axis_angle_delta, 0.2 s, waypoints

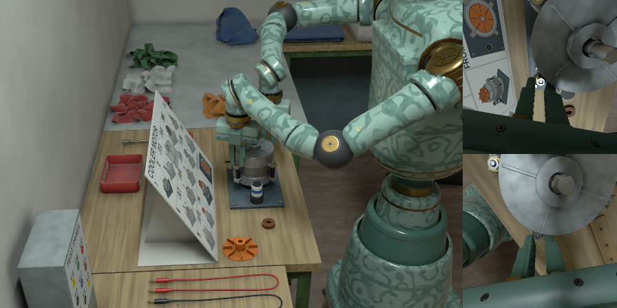R 437 -31 117, -1 1 -100, 96 -28 -1, 14. L 536 78 116, 1 -1 -100, -96 27 -1, 14. Base. Camera 634 1358 946, -5 -84 -53, -100 7 -1

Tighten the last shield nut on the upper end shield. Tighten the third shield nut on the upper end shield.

right position: 0.0 0.0 0.0; rotation: 0.05 0.52 0.86 0.1
left position: 0.0 0.0 0.0; rotation: -0.23 -0.56 0.79 0.1
base: 0.0 0.0 0.0
